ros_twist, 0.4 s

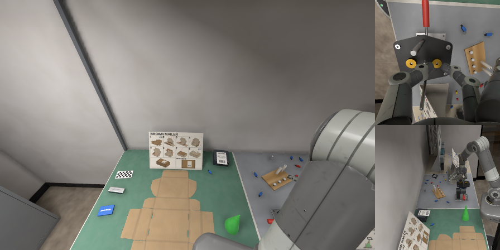R 407 -306 249, 7 2 -100, 97 23 7, 15, tips 0 -20 175, 30 124 157, 0 18 178, -30 124 158. Base. Camera 23 181 903, 75 22 -62, 28 -96 0

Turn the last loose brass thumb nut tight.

twist: {linear: {x: -0.003, y: 0.002, z: 0.001}, angular: {x: -0.28, y: -0.20, z: 1.79}}
gripper: {position: 0.016}
thumb: {thumb_x: 0.000, thumb_y: 0.000, thumb_z: 0.000}
index: {index_x: 0.000, index_y: 0.000, index_z: 0.000}
middle: {middle_x: 0.000, middle_y: 0.000, middle_z: 0.000}
ring: {ring_x: 0.000, ring_y: 0.000, ring_z: 0.000}
cmd_vel: {linear: {x: 0.000, y: 0.000}, angular: {z: 0.000}}
